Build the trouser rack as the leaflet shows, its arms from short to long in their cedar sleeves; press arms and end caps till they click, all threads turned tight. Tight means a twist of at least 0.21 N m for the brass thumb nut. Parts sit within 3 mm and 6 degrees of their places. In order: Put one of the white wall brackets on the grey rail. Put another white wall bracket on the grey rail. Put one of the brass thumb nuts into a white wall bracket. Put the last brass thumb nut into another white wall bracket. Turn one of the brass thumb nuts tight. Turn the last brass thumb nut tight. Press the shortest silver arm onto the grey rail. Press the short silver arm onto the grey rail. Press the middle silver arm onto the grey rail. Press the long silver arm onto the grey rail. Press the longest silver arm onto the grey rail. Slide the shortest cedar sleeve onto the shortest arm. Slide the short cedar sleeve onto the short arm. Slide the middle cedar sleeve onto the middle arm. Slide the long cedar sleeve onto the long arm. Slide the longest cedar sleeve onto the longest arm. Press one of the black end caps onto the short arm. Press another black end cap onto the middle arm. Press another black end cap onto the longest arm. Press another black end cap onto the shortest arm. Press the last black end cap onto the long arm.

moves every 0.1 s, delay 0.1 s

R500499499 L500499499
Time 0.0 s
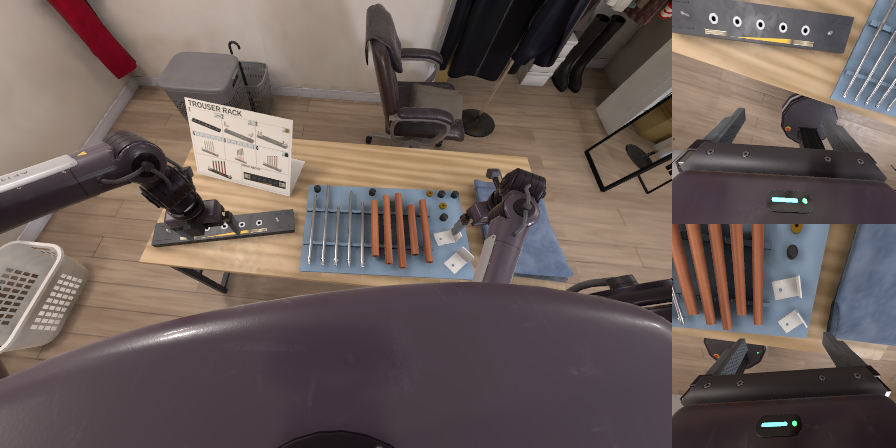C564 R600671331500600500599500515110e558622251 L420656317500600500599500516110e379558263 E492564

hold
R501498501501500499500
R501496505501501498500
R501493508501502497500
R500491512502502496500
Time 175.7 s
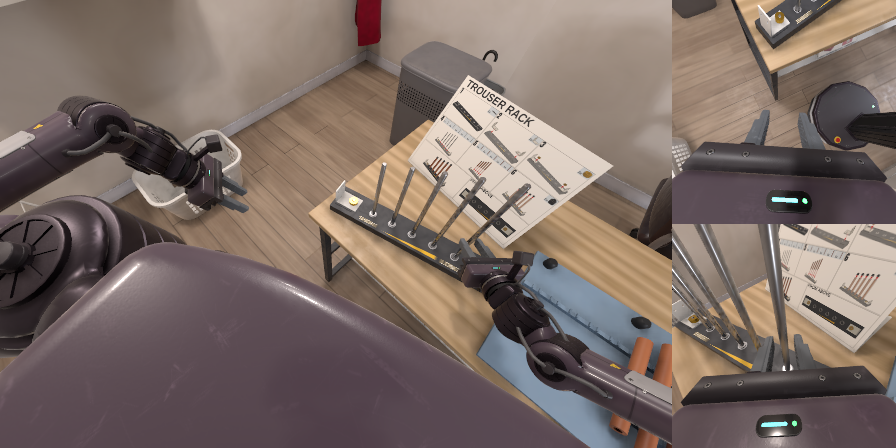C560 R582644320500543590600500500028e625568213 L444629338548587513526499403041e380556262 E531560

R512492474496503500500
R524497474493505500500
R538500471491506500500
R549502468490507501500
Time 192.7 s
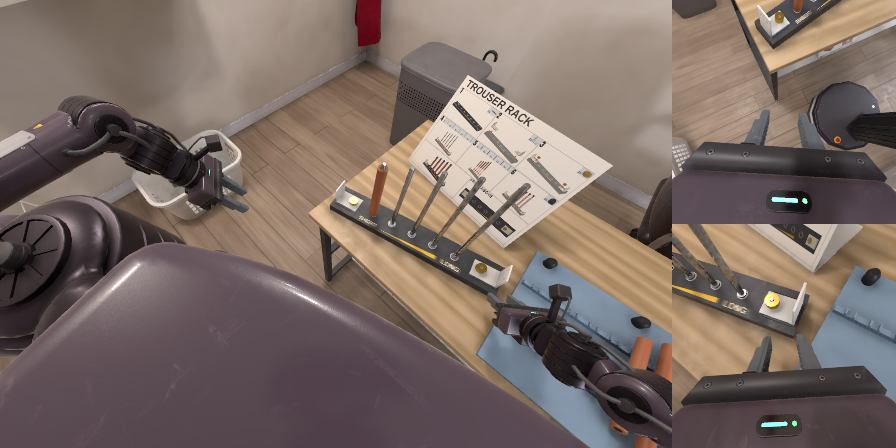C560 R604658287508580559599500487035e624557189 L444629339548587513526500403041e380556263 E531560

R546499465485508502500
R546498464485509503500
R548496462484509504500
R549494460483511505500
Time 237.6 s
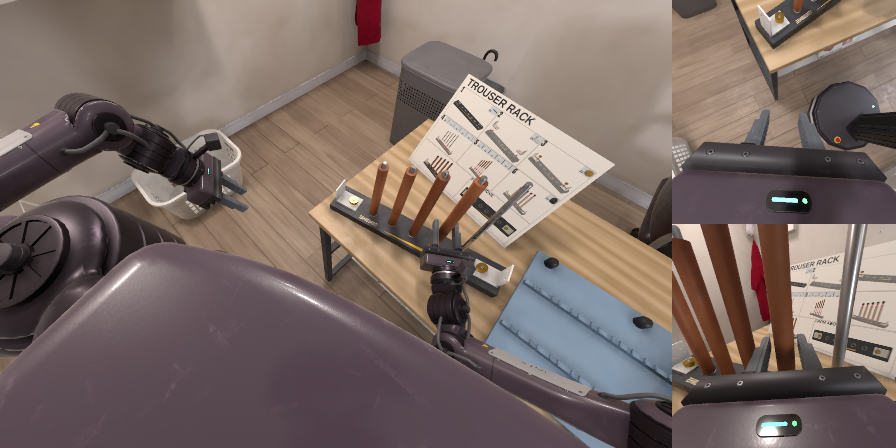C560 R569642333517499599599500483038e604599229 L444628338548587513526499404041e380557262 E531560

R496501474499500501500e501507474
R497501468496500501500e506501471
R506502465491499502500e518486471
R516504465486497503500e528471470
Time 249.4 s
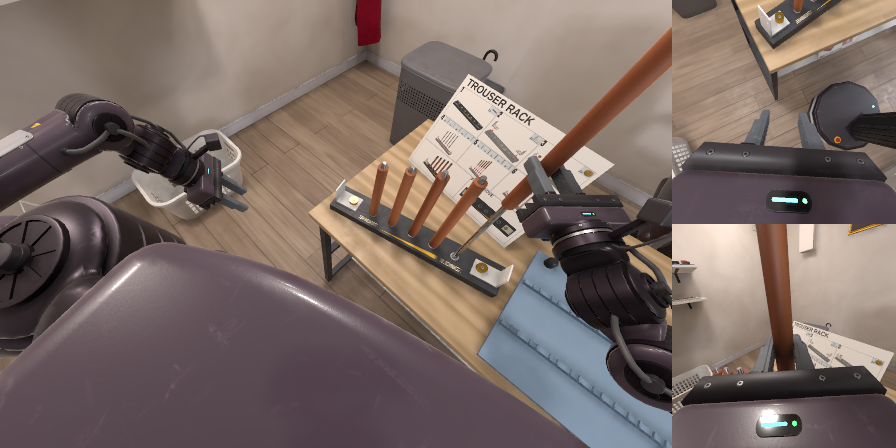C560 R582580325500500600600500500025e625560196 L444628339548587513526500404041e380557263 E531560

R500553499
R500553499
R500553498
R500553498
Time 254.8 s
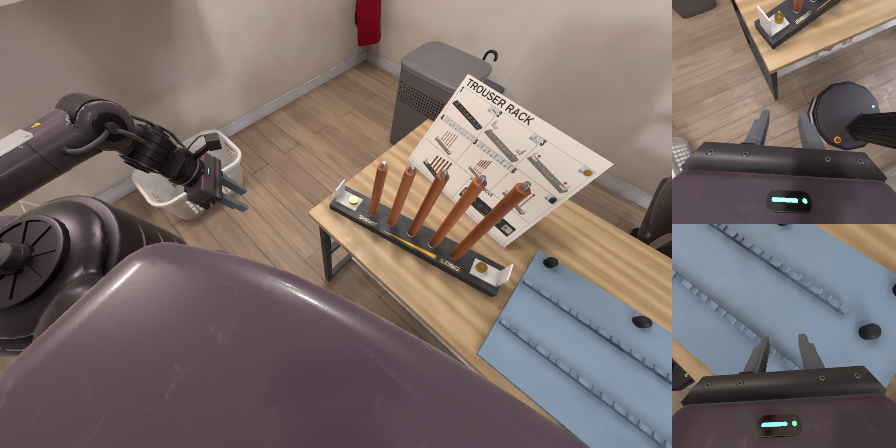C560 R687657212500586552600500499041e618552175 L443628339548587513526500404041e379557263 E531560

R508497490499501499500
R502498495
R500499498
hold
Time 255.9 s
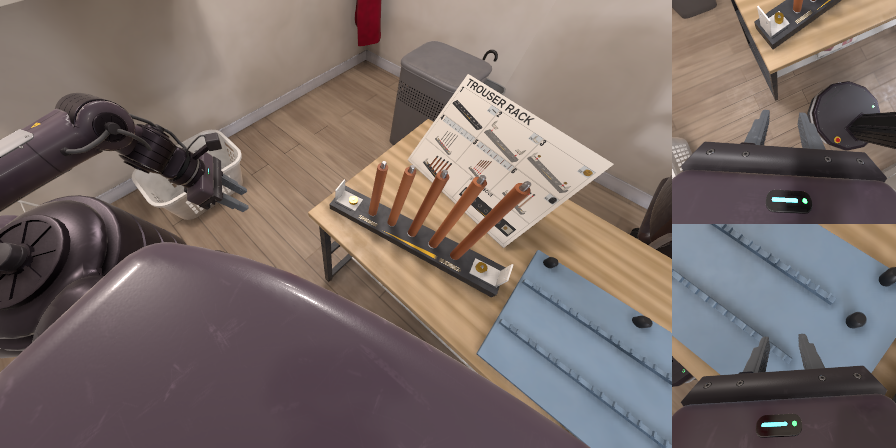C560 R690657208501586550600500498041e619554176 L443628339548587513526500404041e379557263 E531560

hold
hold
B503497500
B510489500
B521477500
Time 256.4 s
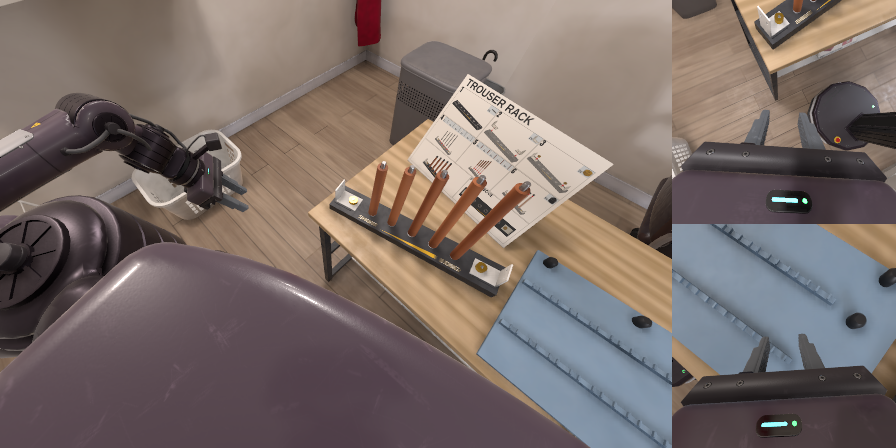C560 R691656209501586550600500498041e620554177 L444628339548587513526500404041e380557263 E531560

B530467501
B535462501
B536461500
B532465500
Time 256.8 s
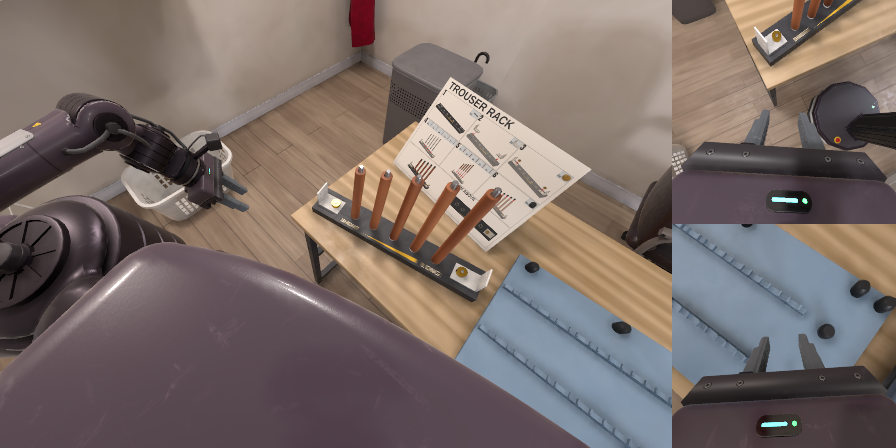C560 R690657209501587550600500498041e622554177 L444628339548587513526500403041e382557264 E531560

B525472500
B516483501
hold
hold
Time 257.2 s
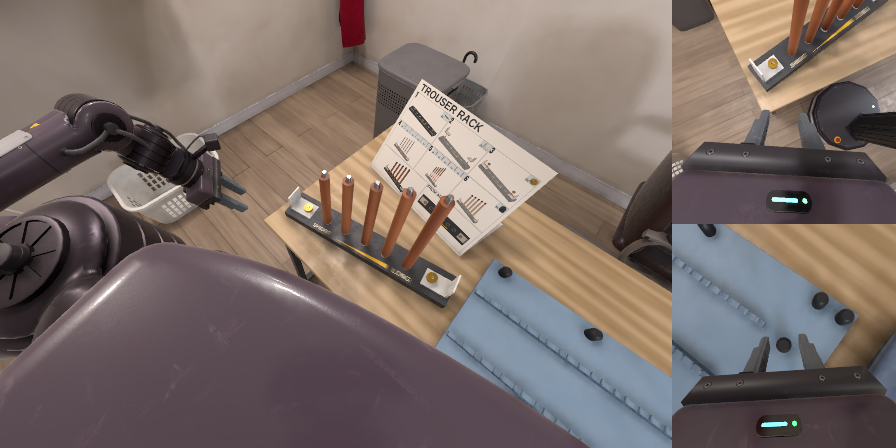C560 R689657208501587550600500498041e617553175 L442628338548587513526500404041e378557262 E531560

hold
hold
hold
hold
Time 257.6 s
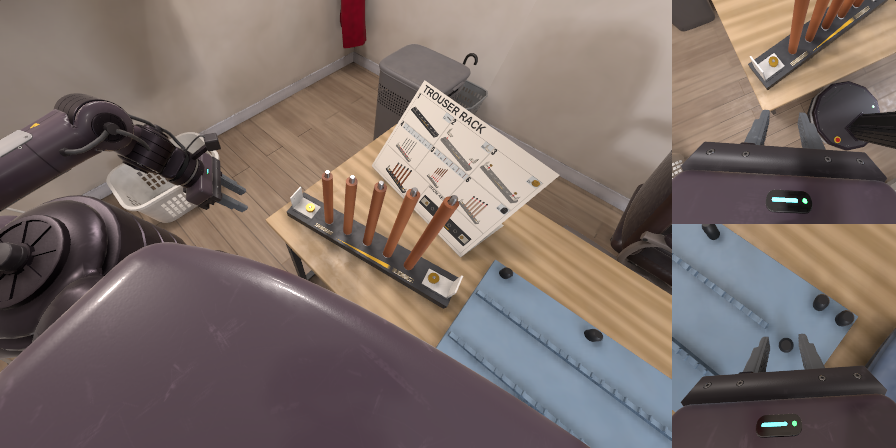C560 R691656208501586550600500498041e620554177 L444628339548587513526500404041e380557263 E531560

hold
hold
hold
hold
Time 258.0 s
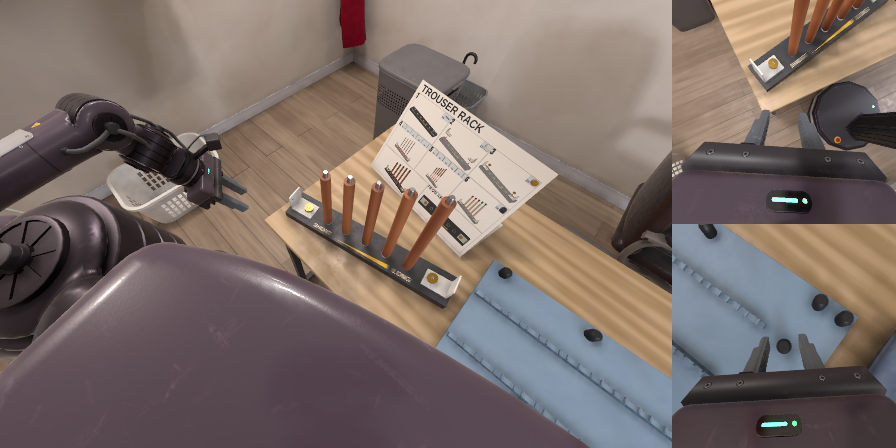C560 R690657208501586550600500498041e619554176 L443628339548587513526500403041e379557263 E531560

E497500
E480500
E451500
E417500
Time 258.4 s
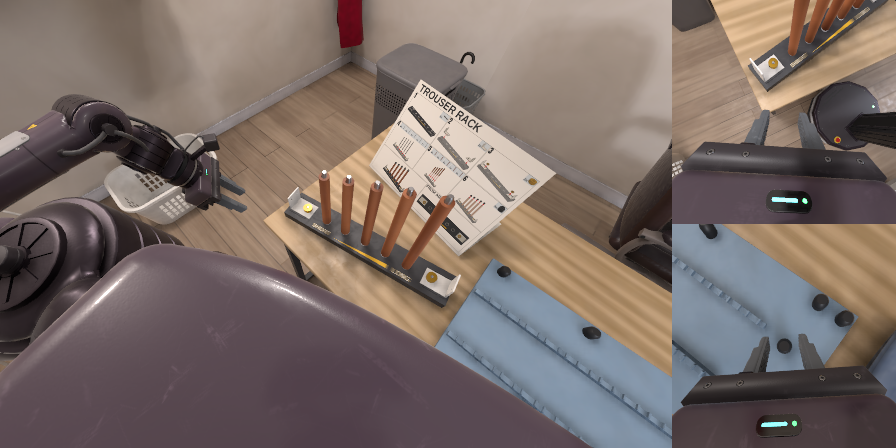C560 R691657213500586550600500500041e620554179 L441628337548587514528500404041e379557260 E530560

E387500
E366500
E357500
E361500
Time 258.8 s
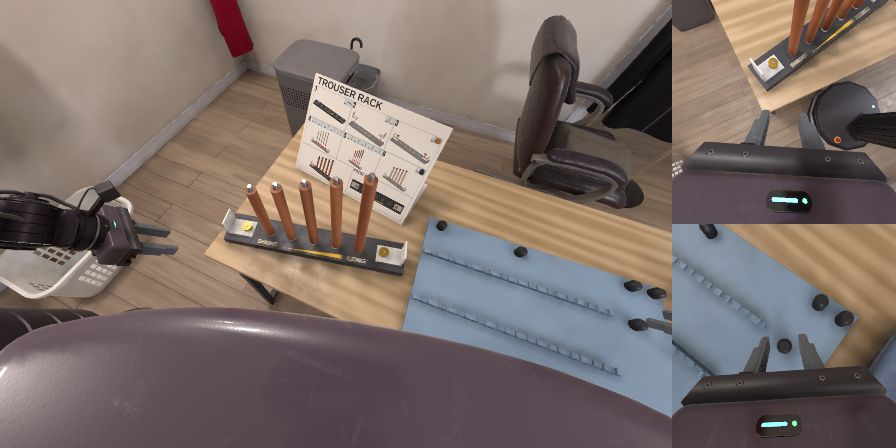C560 R676657309475586544587500549041e632554245 L397628294535587536572500430041e381557197 E500560

E378500
E406500
E441500
hold
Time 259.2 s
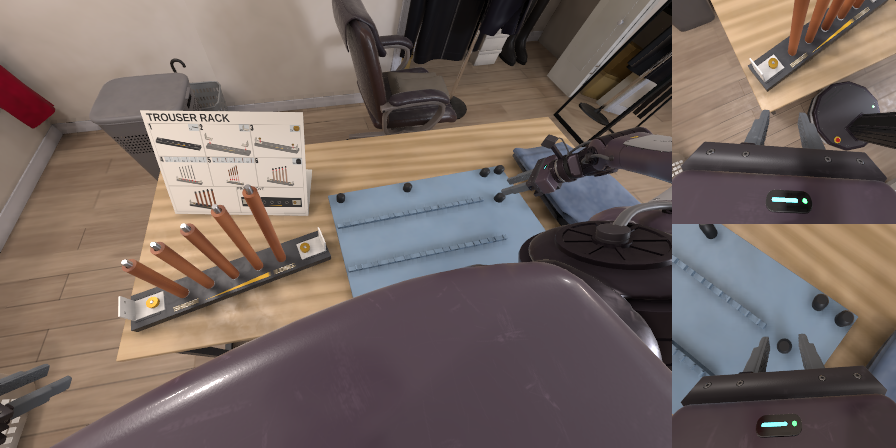C560 R622657381458586528555500584041e611554303 L381628240515587548596500471041e411557146 E473560

hold
hold
hold
hold
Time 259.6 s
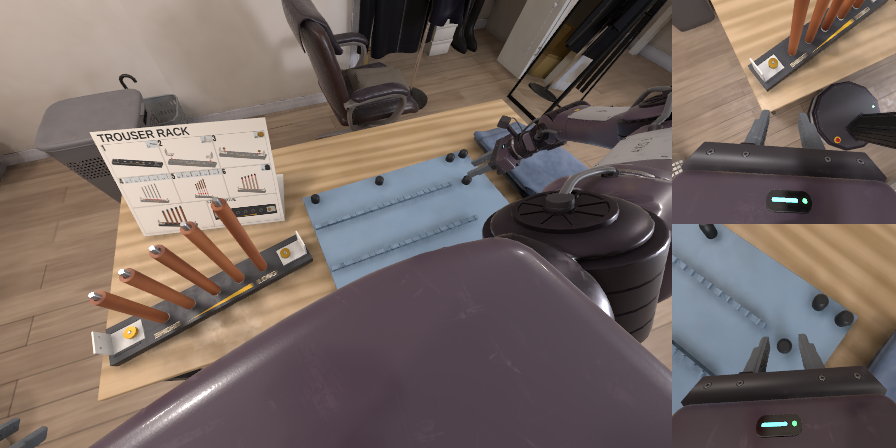C560 R606657392455586523546500589041e604554314 L381628228510587549598500481041e420557137 E467560

hold
R501505498
R502513497
R502520497
R501524499
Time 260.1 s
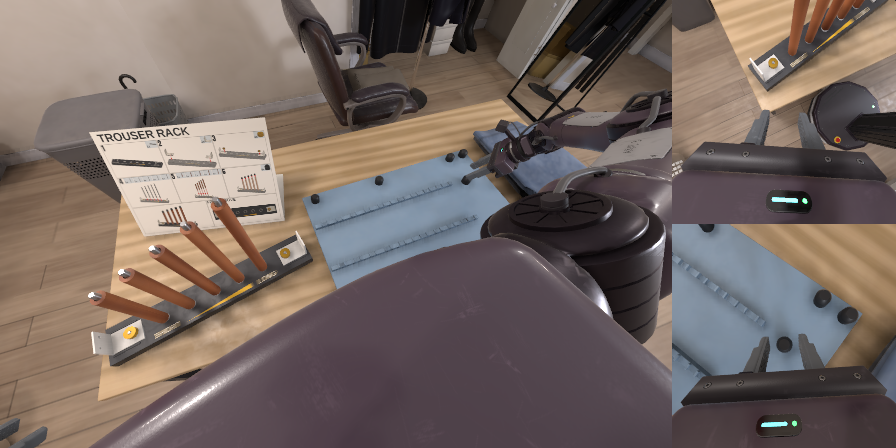C560 R607662392455587523546500589041e602557316 L381628228510587549598500481041e420557137 E467560

R500520499
R499513499
R500506499
hold
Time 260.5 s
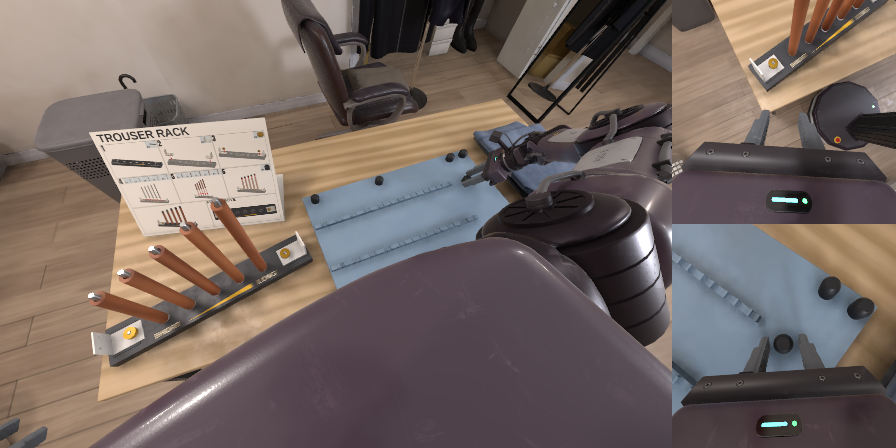C560 R607669392455586523545500589041e600563317 L381628228510587549598500481041e420557137 E467560

hold
R500498499500501500460
hold
hold
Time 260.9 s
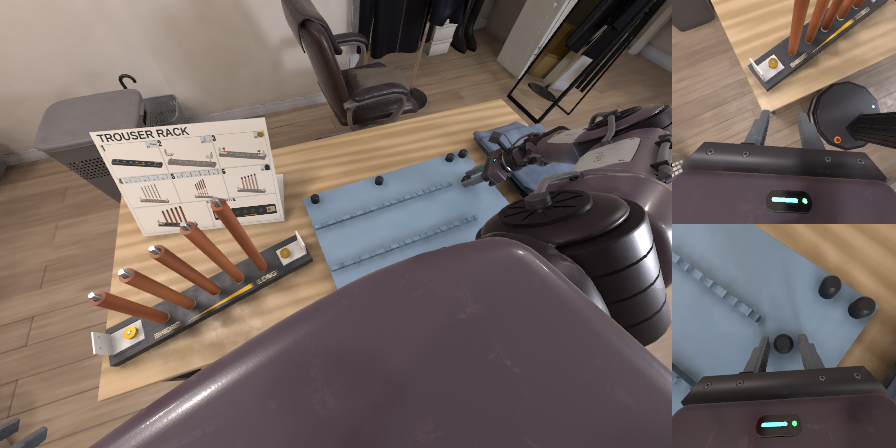C560 R607669392455586523546500589041e599563317 L381628228510587549598500481041e420557137 E467560

hold
hold
hold
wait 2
R500493499
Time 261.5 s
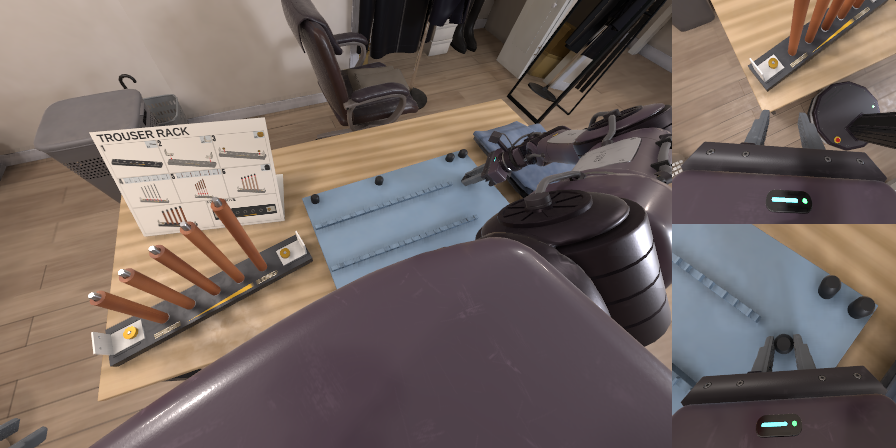C560 R607669392456586523546500589027e599563317 L381628228510587549598500481041e420557137 E467560

R500486499500499500500
R498479499500498500500
R493476499500497500500
R485477499500495500500
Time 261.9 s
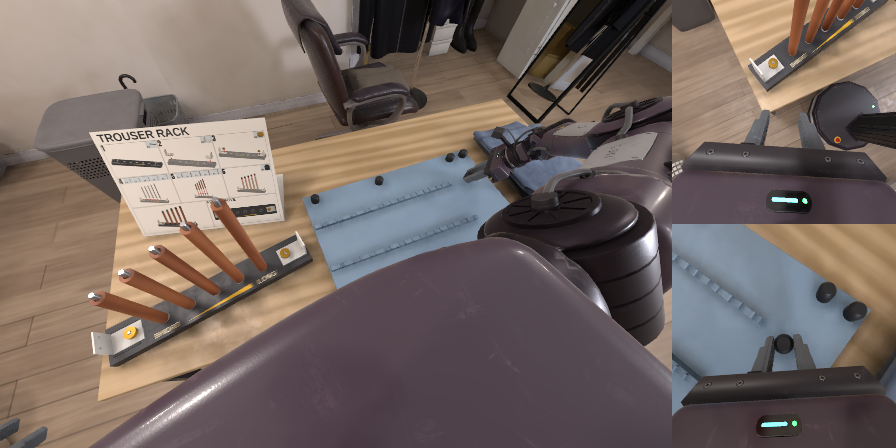C560 R606662392455587523545500589027e602556316 L381628228510587549598500481041e420557137 E467560

R474480499500493500500
R463480498500490500500
R455479496500488500500
R449477493500487500500
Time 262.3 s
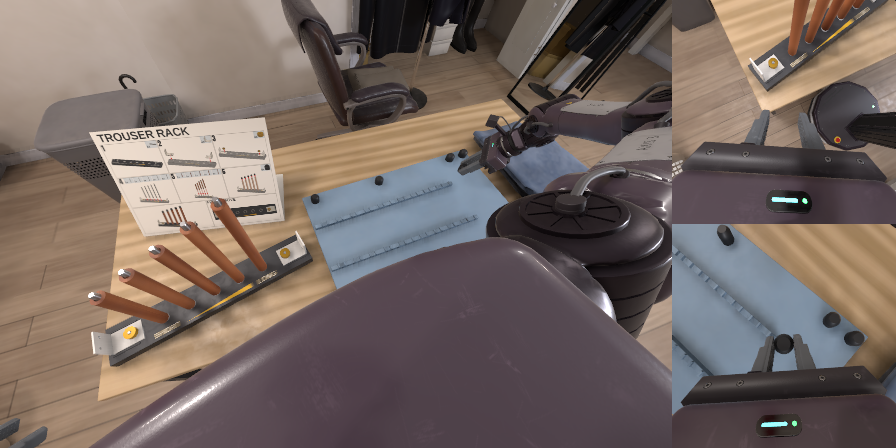C560 R593653391453587517533499594027e604552313 L381628228510587549598500481041e420557137 E467560

R445475489499487500500
R444474486499487501500
R445474485500488501500
R446474483500489501500
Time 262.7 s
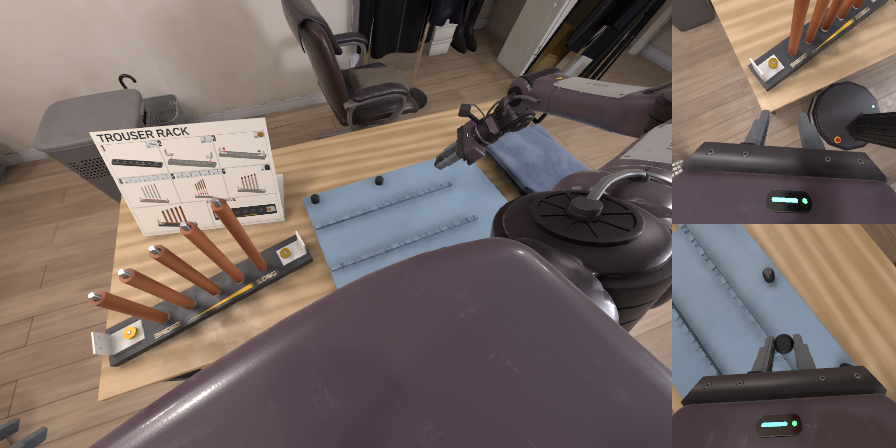C560 R572644387451587509517500599027e606549312 L381628228510587549598500481041e420557137 E467560

R447474480500490500500
R447473478500491500500
R448472477500492500500
R450472476499493501500
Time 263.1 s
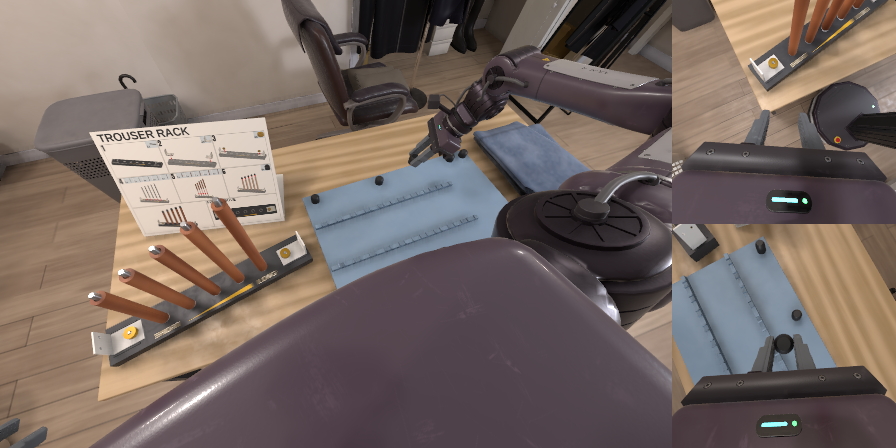C560 R549633379450587501501499600027e607548310 L381628228510587549598500481041e421557137 E467560

R451472474499494501500
R452471473500495500500
R452471472500496500500
R453471472500496501500
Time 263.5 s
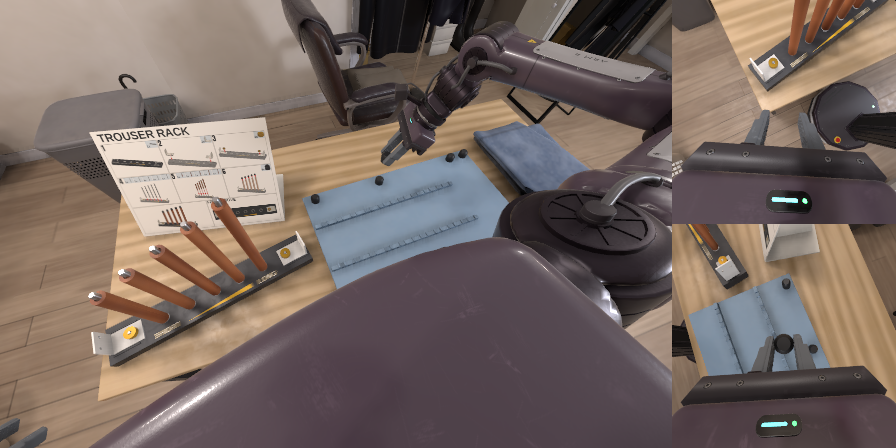C560 R525619366450587496492499600027e606548312 L381628228510587549598500481041e421557137 E467560

R455471471
R455470470499498500500
R455470470
R455470469e481498521
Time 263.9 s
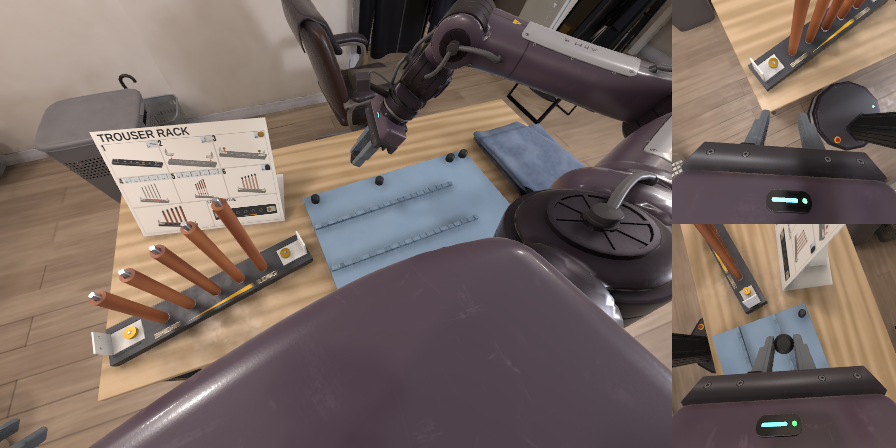C560 R504606353450587494488500599027e601549319 L381628228510587549598500481041e421557137 E467560

R456470468e477494523
R457470468
R458471467500501500500
R457471467500502501500
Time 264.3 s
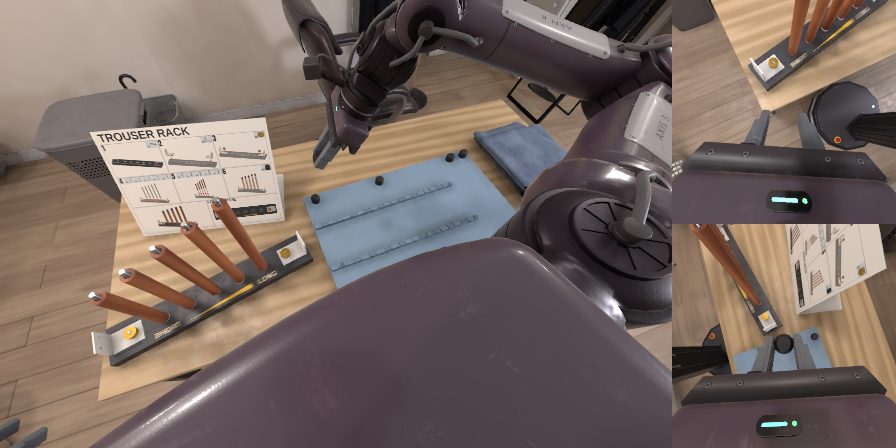C560 R487594340450587494488500599027e592547327 L381628228510587549598500481041e421557137 E467560

R456471466500502501500e457483525
R457472466500502500500e457468520
R458474466500502500500e456462514
R461478468500502501500e456468509
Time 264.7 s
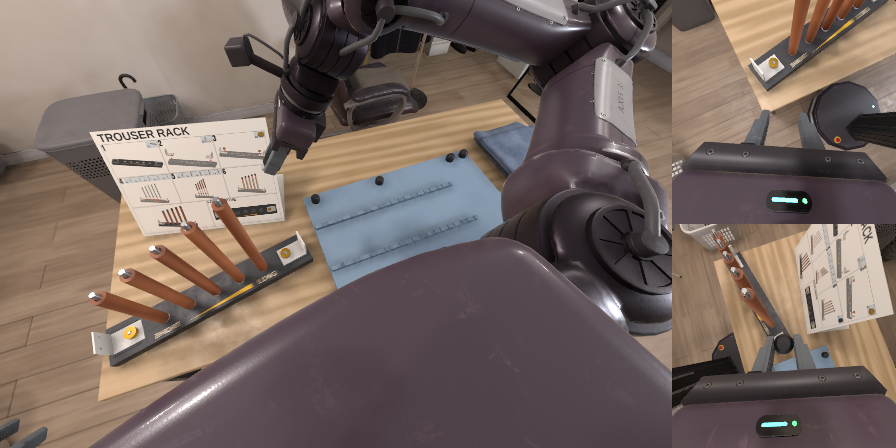C560 R466581323450587496491499600027e569534338 L381628228510587549598500481041e421557137 E467560

R465483471500502501500e459471504
R473492477e466479501
R480499483e474489501
R489504489
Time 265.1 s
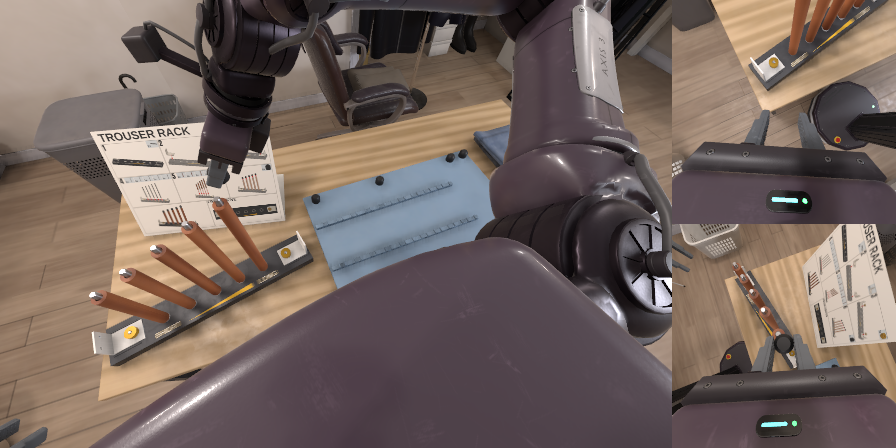C560 R452575312450587498494499600027e554525339 L381628228510587549598499481041e422557137 E467560

R496507495
R500505498500499500500
hold
hold
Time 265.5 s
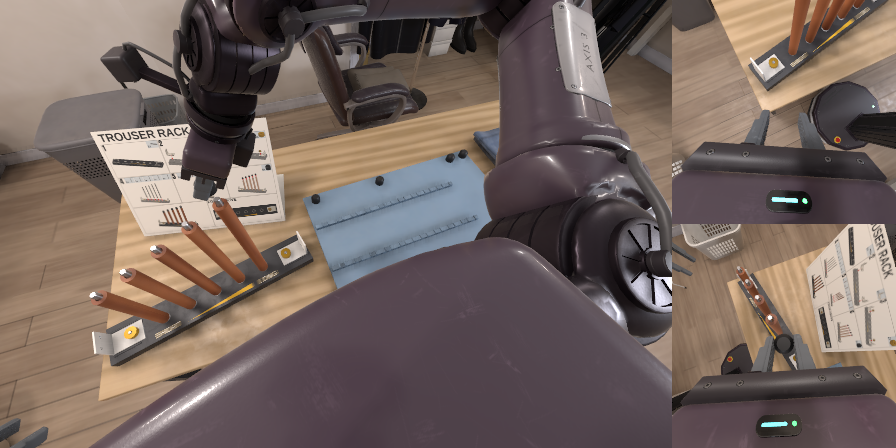C560 R449578309450587497493499600027e552526339 L381628228510587549598500481041e421557137 E467560

hold
hold
R503499501
hold
R503500500
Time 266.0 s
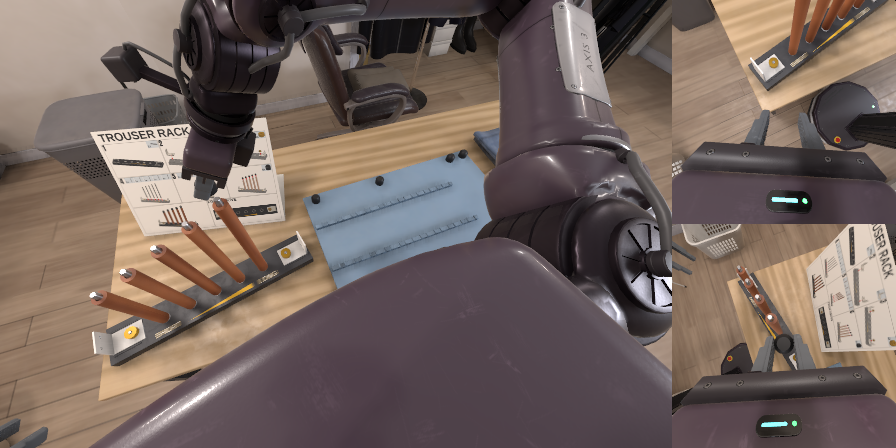C560 R449578310450587497493499600027e552526339 L381628228510587549598499481041e421557137 E467560

hold
hold
hold
R501503500
R501507500
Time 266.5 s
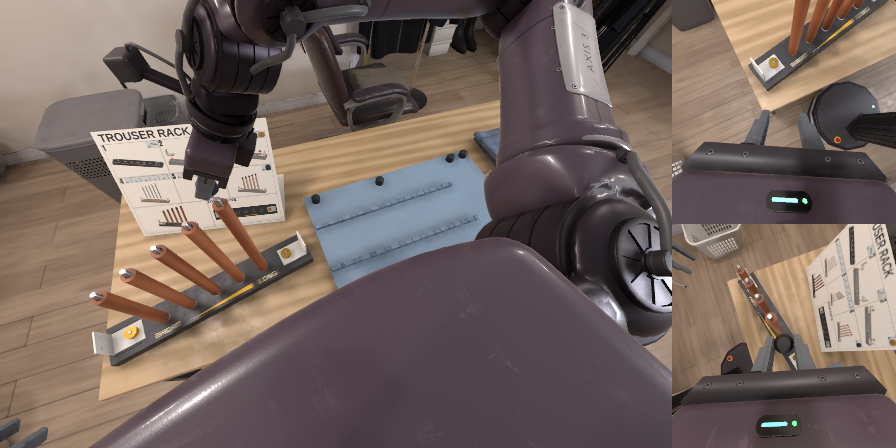C560 R449578310450587497493499600027e552526340 L381628228510587549598500481041e421557137 E467560

R501508501499500501500
R501508501
R502509500
R502508500
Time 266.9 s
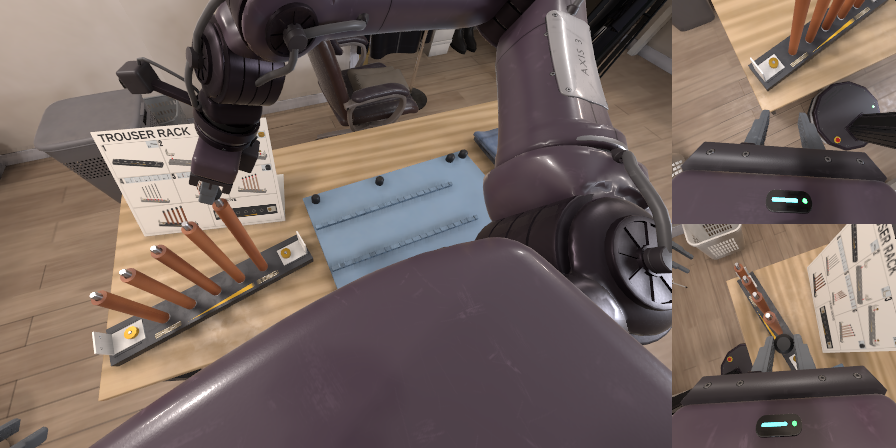C560 R449582310450586496493500600027e553528340 L381628228510587549598500481041e421557137 E467560

R501506500
R501505500
R501505500
R502505500
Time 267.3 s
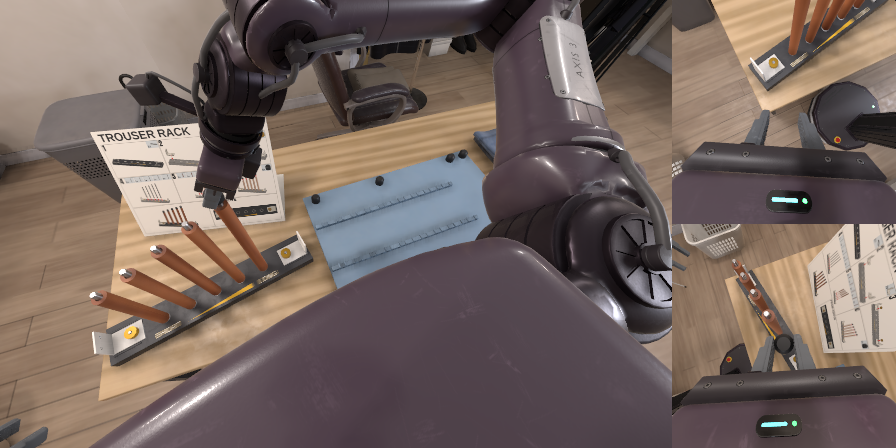C560 R449585310450586496493500600027e552530341 L381628228510587549598500481041e421557137 E467560

hold
hold
hold
R501503500
R501506500
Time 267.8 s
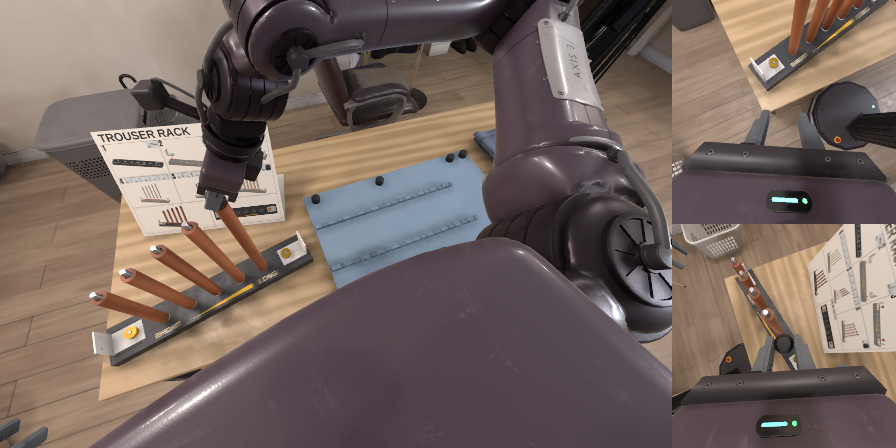C560 R449586310450586496493500600027e553530341 L381628228510587549598500481041e421557137 E467560

R502507499
R502506499
R502508500
R502510500
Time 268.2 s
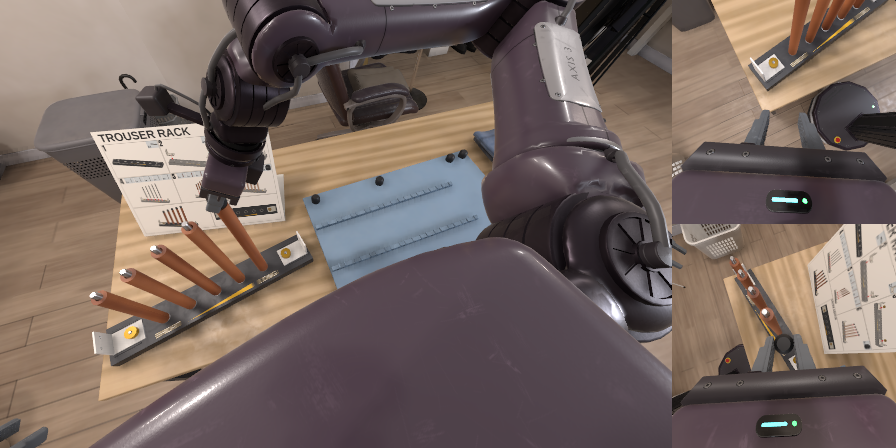C560 R449588311448586497493500600027e553532341 L381628228510587549598500481041e421557137 E467560

R502511499
hold
hold
R502507499
R502504499
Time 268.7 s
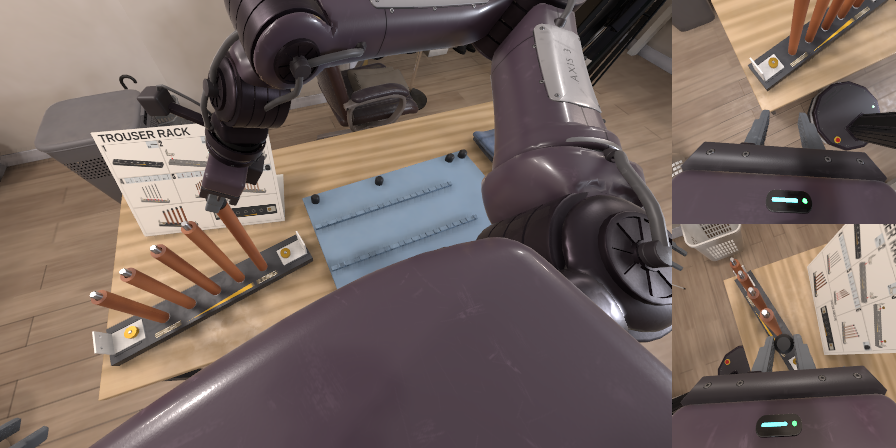C560 R448588311448585497493500600027e553532342 L381628228510587549598500481041e420557138 E467560

R502500499
R502497499
R502496499
hold
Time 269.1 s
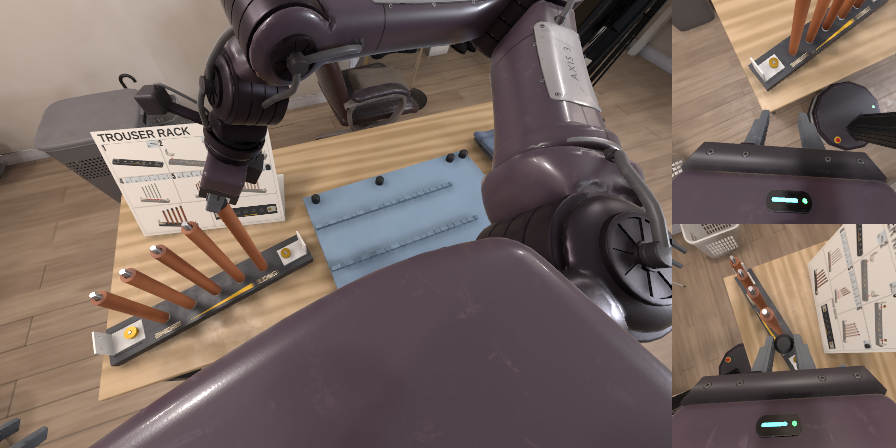C560 R449587310450586496493500600027e553531341 L381628228510587549598499481041e421557137 E467560

hold
hold
R501494500
R501489499
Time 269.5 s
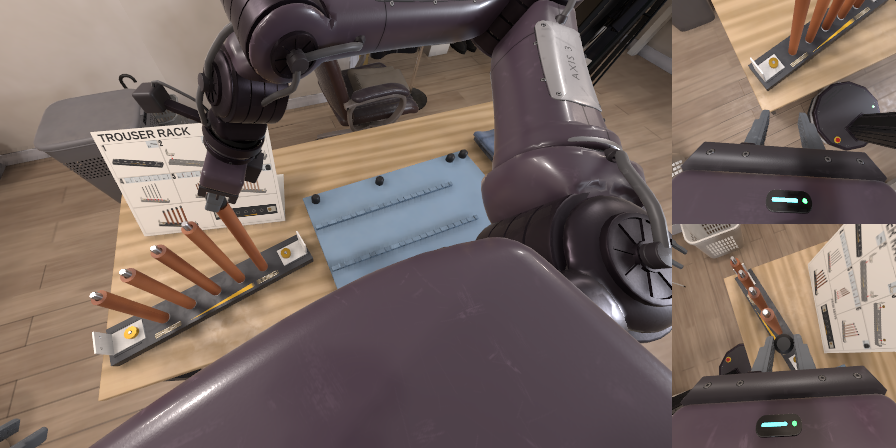C560 R449587310450586496493500600027e552531341 L381628228510587549598500481041e421557137 E467560

R496488496e492491498
R490491493e485490498
R481497487e474493499
R474503483e466496499
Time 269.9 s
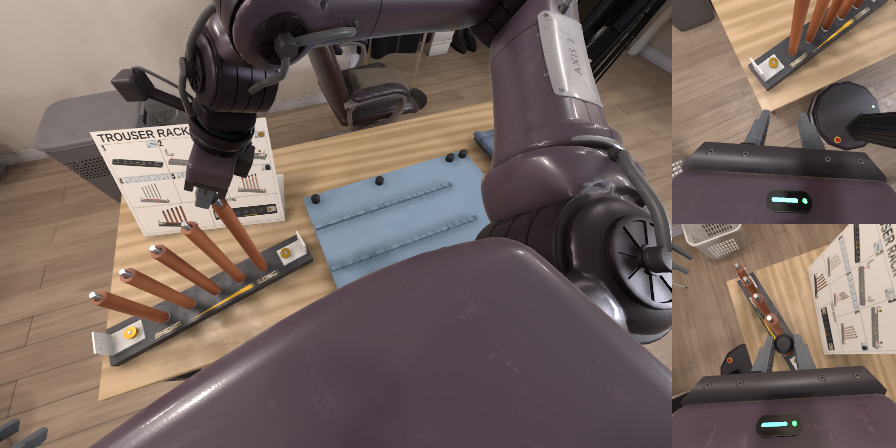C560 R447583309450586496493500600027e549528340 L381628228510587549598500481041e421557137 E467560

R476511484e468498498
R483515489e476504499
R492513494
R499509497
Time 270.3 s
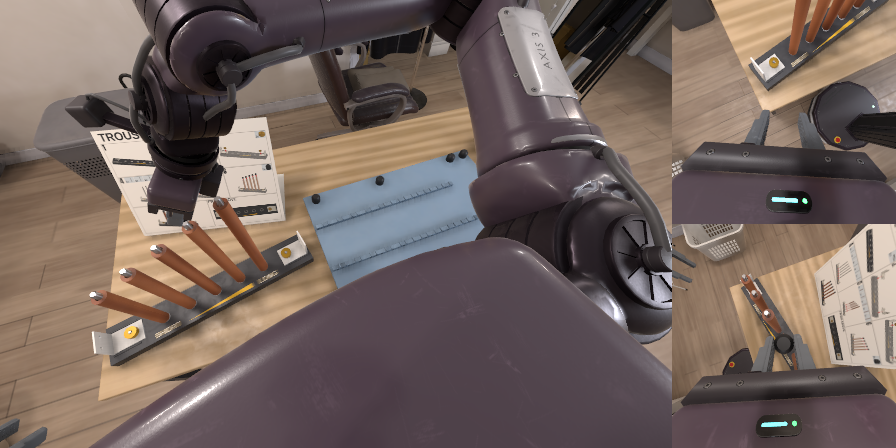C560 R437587302450587497493500600027e537527340 L381628228510587549598499481041e422557137 E467560

R501504499
hold
hold
hold
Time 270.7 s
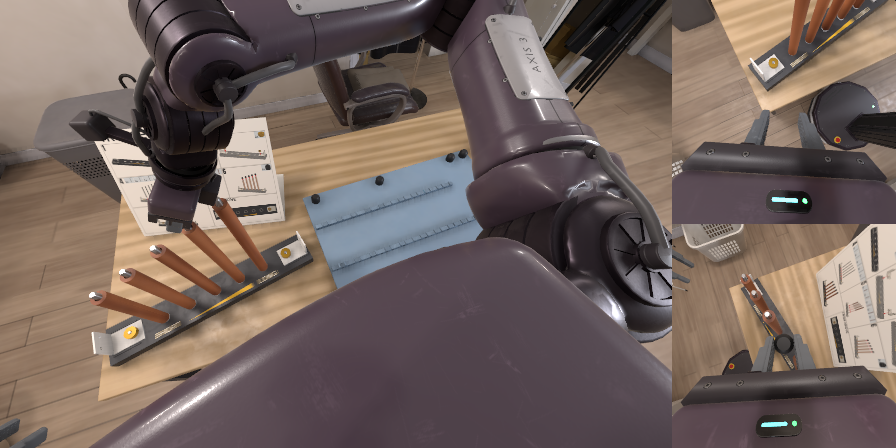C560 R435589302449586496493500600027e535529340 L381628228510587549598500481041e421557137 E467560

hold
R502501500
R503502501501500499500
R502503501
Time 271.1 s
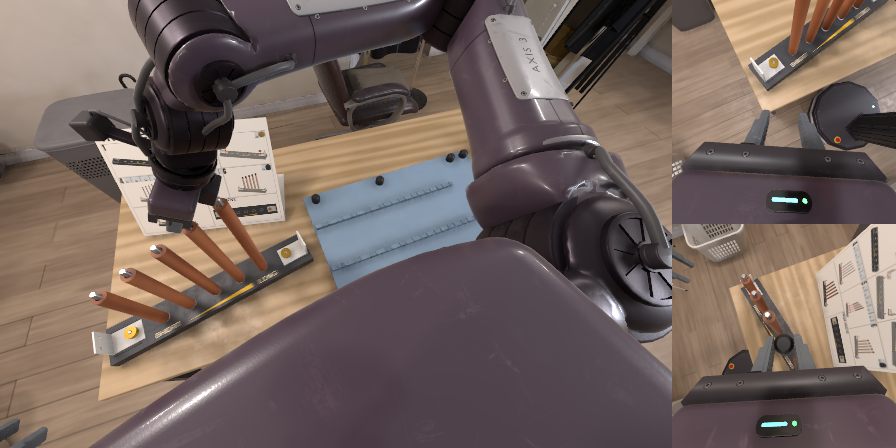C560 R436589302450586496493500600027e535529340 L381628228510587549598499481041e422557137 E467560

R501504500500500500500
R501505499
R502505500
hold
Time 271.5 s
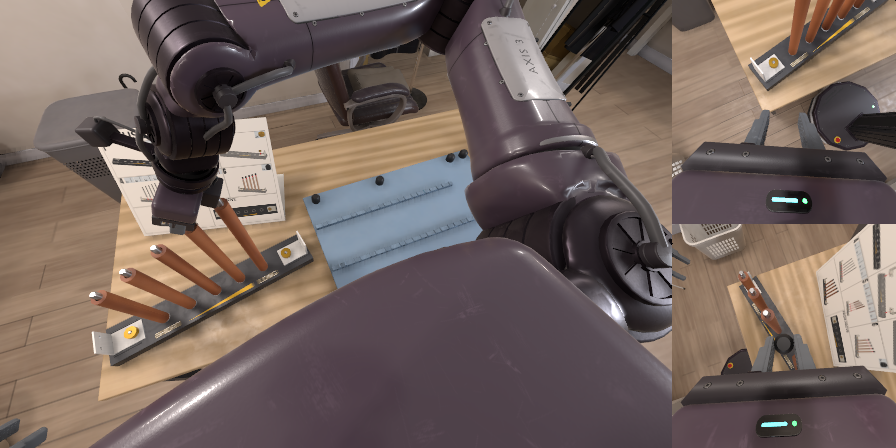C560 R436592302450587497493500600027e535530340 L381628228510587549598499481041e422557137 E467560

hold
hold
R502503500
R502506500
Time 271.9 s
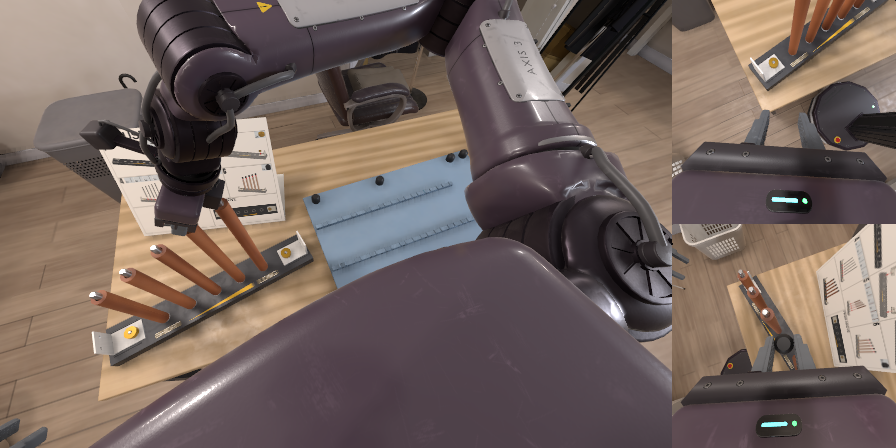C560 R436592302450587497493500600027e535530340 L381628228510587549598499481041e422557137 E467560

R502507500
R502506500
R502508500
R502510500
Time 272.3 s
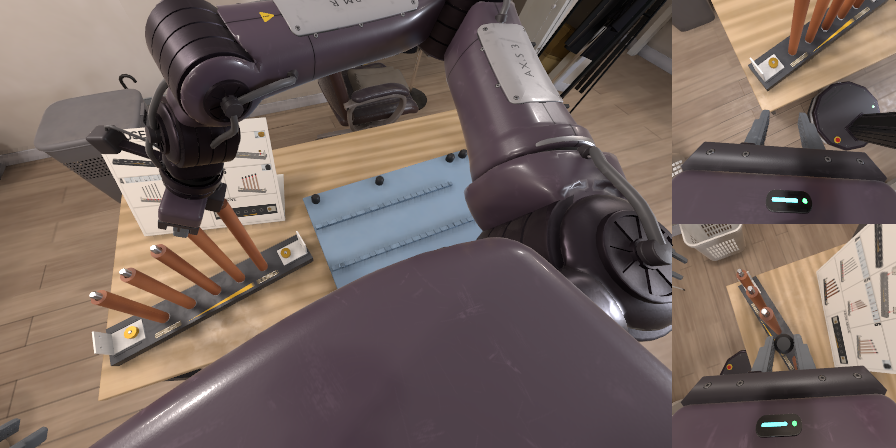C560 R435594302449586497493499600027e535531341 L381628228510587549598500481041e421557137 E467560

R502511500
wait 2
R503507500
R503504500
R502500500
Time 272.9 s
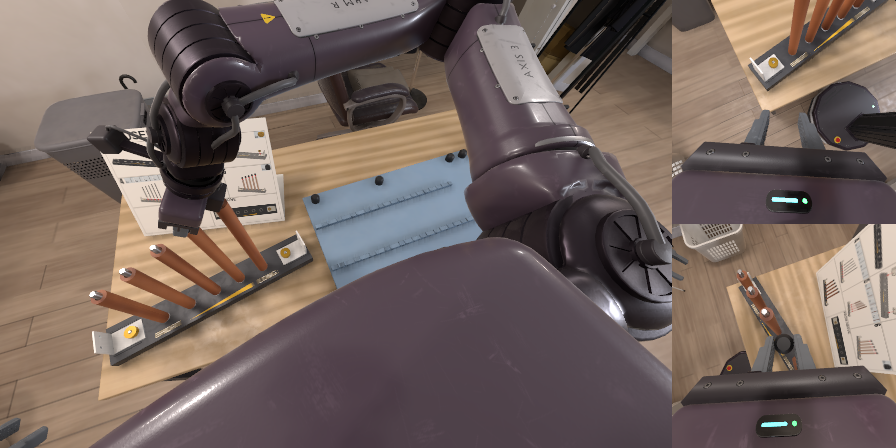C560 R435594302449586497493499600027e535532341 L381628228510587549598500481041e421557138 E467560

R502497499
R502497499
hold
hold
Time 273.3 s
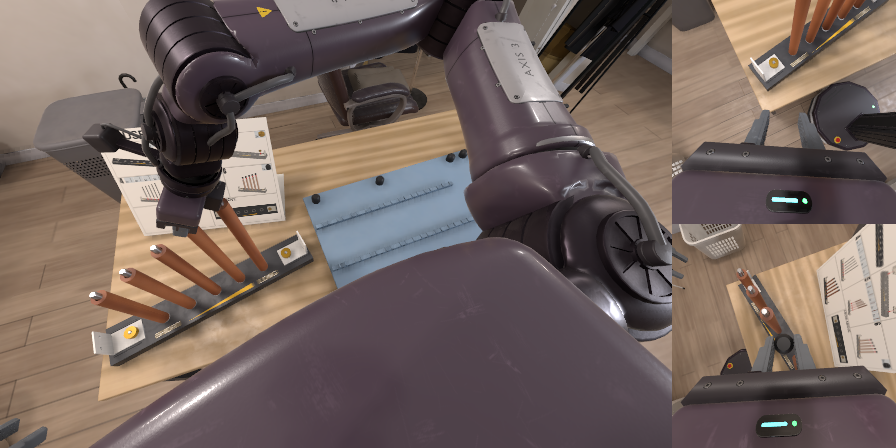C560 R436593302450587497493500600027e535531340 L381628228510587549598499481041e422557137 E467560

R502498500
R502498500
R502494500
R501489499
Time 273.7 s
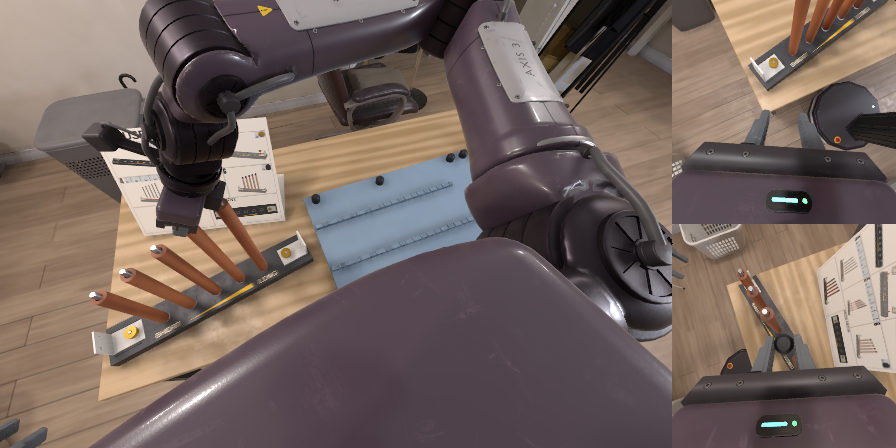C560 R436593302450587497493500600027e535531340 L381628228510587549598499481041e422557137 E467560

R497488496
R490490493e487491496
R480496488e476492493
R474504483e468497492
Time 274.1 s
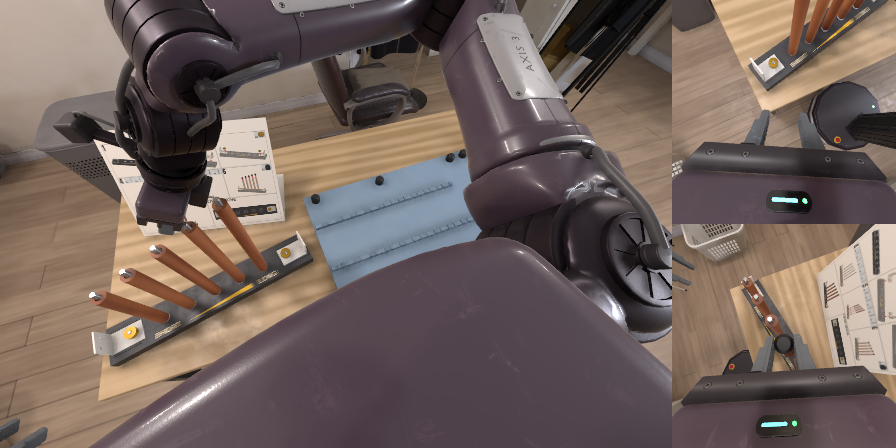C560 R432588300450587497493500600027e532528339 L381628228510587549598500481041e421557137 E467560

R476511484
R482514488
R492513494
R499509498
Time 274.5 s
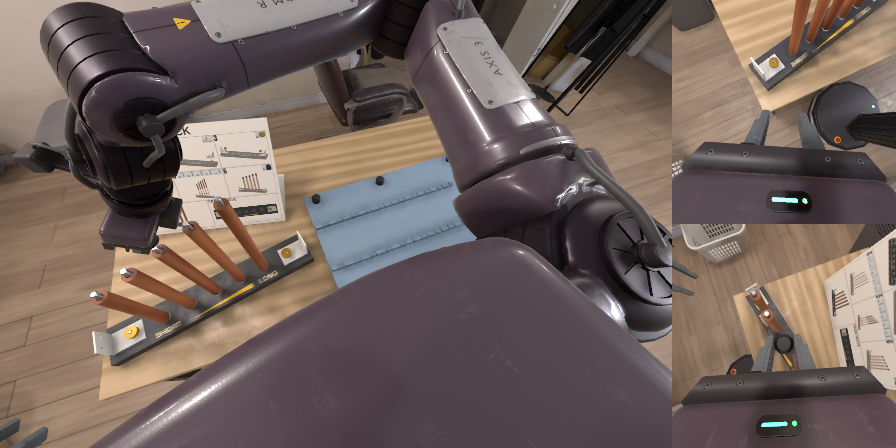C560 R422594294451587497493500600027e519529336 L381628228510587549598499481041e422557137 E467560

R501504499
R501501499
hold
hold
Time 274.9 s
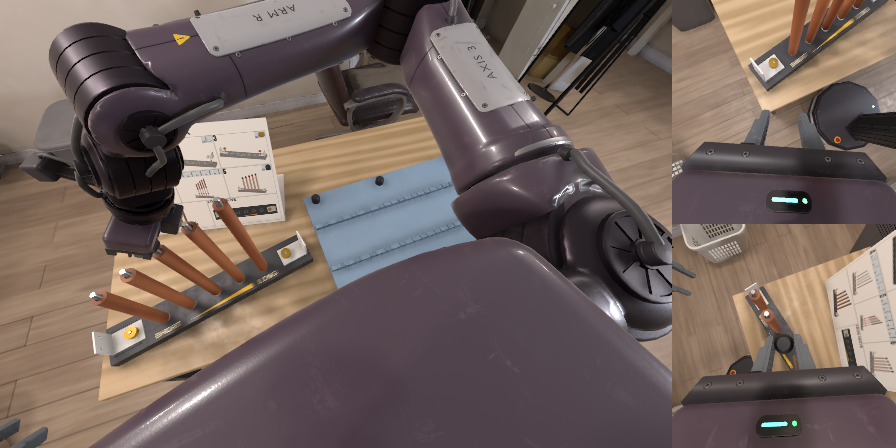C560 R422596293450587497493500600027e518530336 L381628228510587549598500481041e422557137 E467560

R502500500
R502501500499500501500
R502503500
R501504500
